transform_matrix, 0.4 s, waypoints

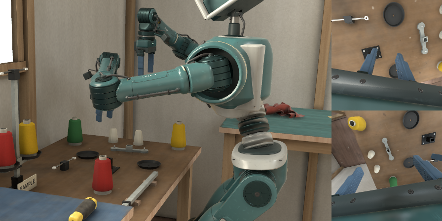R 381 -169 332, 0 0 -100, 0 100 0, 110. L 467 34 185, 17 -20 -96, -41 -91 12, 41. Base. Camera -166 1551 550, 25 -95 -20, -96 -27 4
right matrix: -1.000 0.000 0.000 0.381 0.000 1.000 0.000 -0.169 0.000 0.000 -1.000 0.332; gripper: 0.110
left matrix: 0.898 -0.407 0.169 0.467 -0.372 -0.906 -0.203 0.034 0.236 0.119 -0.965 0.185; gripper: 0.041
base: 0.000 0.000 0.000

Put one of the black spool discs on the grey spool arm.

right matrix: -1.000 0.000 0.000 0.381 0.000 1.000 0.001 -0.169 0.000 0.001 -1.000 0.332
left matrix: 0.697 -0.656 0.289 0.415 -0.563 -0.751 -0.346 -0.085 0.444 0.079 -0.893 0.112; gripper: 0.040
